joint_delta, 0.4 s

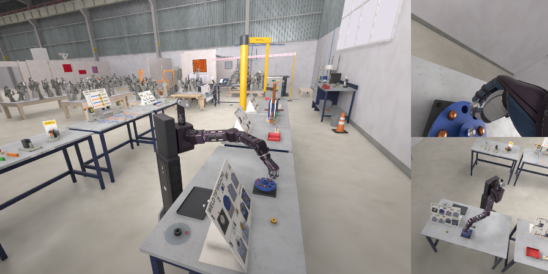R joints 105 49 86 50 -91 -56 -19, 246 -774 99, 0 1 -100, 9 -100 -1, 8, tips 12 28 105, 20 49 106, 6 49 105, -8 35 47, -18 35 43. Torso joints 562. Base. Camera -630 -1393 743, 51 78 -35, 83 -56 -4

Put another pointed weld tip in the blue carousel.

R471511531488516522497492t503510497i498492497m499496499r499501500l500500500 B500500500
